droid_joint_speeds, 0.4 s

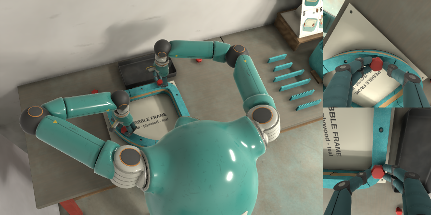R joints 88 35 -72 84 -96 87 -119, 496 -44 97, 0 0 -100, 99 11 0, 23, tips 0 -20 145, 12 20 146, -12 20 146. L joints 91 71 -89 137 -97 73 124, 311 185 98, 0 0 -100, 79 62 0, 22, tips 0 20 145, 12 -19 146, -12 -19 146. Torso joints 474. Base. Camera -313 289 1325, 47 -20 -86, -33 -94 4

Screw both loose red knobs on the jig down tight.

[-0.07, -0.05, 0.12, -0.02, -0.09, 0.10, 2.08, 0.94, 0.000, 0.016, -0.011, 0.000, -0.014, -0.007, 0.000, -0.015, -0.006, 0.06, -0.01, -0.06, -0.01, 0.03, -0.03, -2.00, 0.95, 0.000, 0.016, 0.013, 0.000, -0.014, 0.008, 0.000, -0.012, 0.006, 0.000, 0.000, 0.000, 0.000]
